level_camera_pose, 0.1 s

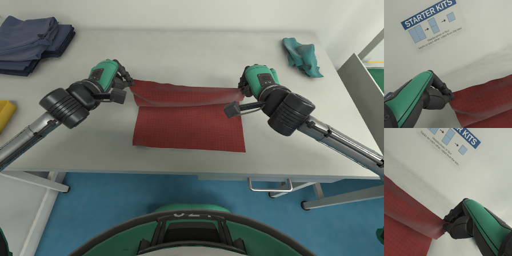R 154 391 361, -3 89 45, -6 -46 89, 0, tips 15 43 124, 22 52 126, 3 50 126, -13 47 122, -27 48 109. L -188 388 382, 25 85 47, 6 47 -88, 0, tips 12 -47 123, 21 -44 123, 6 -52 128, -13 -47 121, -28 -49 110. Base. Head 0 54. Camera 1302, 0 87 50, 100 0 0
R538598340497589545494454589000t500500500i500500500m500500500r500500500l500500500 L453597346525585547506547412000t500500500i500500500m500500500r500500500l500500500 B500500500 E500500

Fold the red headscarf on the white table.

R538601336496588548494452587000t505530484i497479490m502489494 L453600341525583549506550413000t507471485i498513494m499515492
